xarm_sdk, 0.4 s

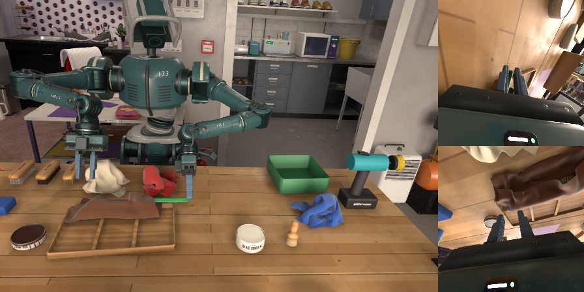R 559 -119 119, 42 -1 -91, 1 100 -1, 29. L 552 193 49, 66 7 -75, 75 4 66, 12. Base. Camera 1351 229 604, -90 5 -43, 3 100 6
right.set_servo_cartesian([558.7, -118.6, 118.9, -179.6, 24.8, 179.6])
right.set_gripper_position(222)
left.set_servo_cartesian([551.7, 193.3, 49.4, 138.4, -1.3, 94.5])
left.set_gripper_position(93)
base.move(0.0, 0.0, 0.0)

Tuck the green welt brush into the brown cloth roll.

right.set_servo_cartesian([558.5, -118.7, 119.1, -179.6, 24.8, 179.6])
left.set_servo_cartesian([552.4, 178.7, 46.0, 138.4, -1.4, 94.7])
left.set_gripper_position(55)
base.move(0.0, 0.1, 0.0)
